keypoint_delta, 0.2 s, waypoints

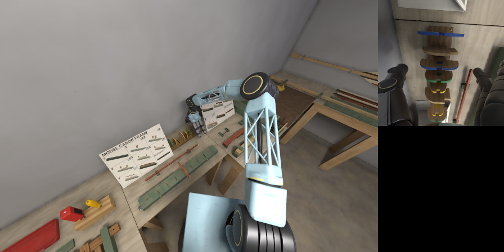R 33 831 740, 0 100 -1, 62 0 -78, 152, tips 0 -88 176, 30 125 157, 0 87 178, -30 125 157. Base. Camera 953, 0 74 67, 100 0 0

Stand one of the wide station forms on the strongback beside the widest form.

R499548500496499504501501496t500500500i500500500m500500500r500500500 B500500500
